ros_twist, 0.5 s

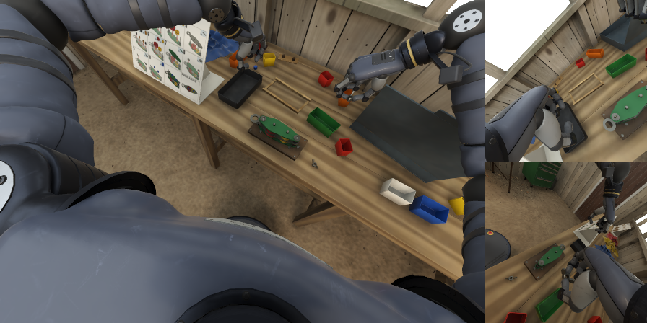R 546 -135 1089, 0 0 -100, -7 100 0, 4, tips 18 33 106, 18 59 108, 6 45 64, -10 42 57, -22 41 52. L 580 160 1092, 0 0 -100, -91 42 0, 16, tips 17 -25 107, 17 -69 107, 6 -43 74, -10 -40 66, -21 -39 59. Base. Head 20 66. Camera 106 20 1478, 38 14 -91, 33 -94 0

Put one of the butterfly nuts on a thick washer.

right_twist: {linear: {x: -0.048, y: 0.093, z: -0.111}, angular: {x: -0.01, y: 0.00, z: 0.73}}
right_gripper: {position: 0.000}
right_thumb: {thumb_x: 0.000, thumb_y: 0.000, thumb_z: 0.000}
right_index: {index_x: 0.000, index_y: 0.000, index_z: 0.000}
right_middle: {middle_x: 0.000, middle_y: 0.000, middle_z: 0.000}
right_ring: {ring_x: 0.000, ring_y: 0.000, ring_z: 0.000}
right_little: {little_x: 0.000, little_y: 0.000, little_z: 0.000}
left_twist: {linear: {x: 0.000, y: 0.000, z: 0.000}, angular: {x: 0.00, y: 0.00, z: 0.00}}
left_gripper: {position: 0.016}
left_thumb: {thumb_x: 0.000, thumb_y: 0.000, thumb_z: 0.000}
left_index: {index_x: 0.000, index_y: 0.000, index_z: 0.000}
left_middle: {middle_x: 0.000, middle_y: 0.000, middle_z: 0.000}
left_ring: {ring_x: 0.000, ring_y: 0.000, ring_z: 0.000}
left_little: {little_x: 0.000, little_y: 0.000, little_z: 0.000}
cmd_vel: {linear: {x: 0.000, y: 0.000}, angular: {z: 0.000}}
head: {pan: 0.00, tilt: 0.00}
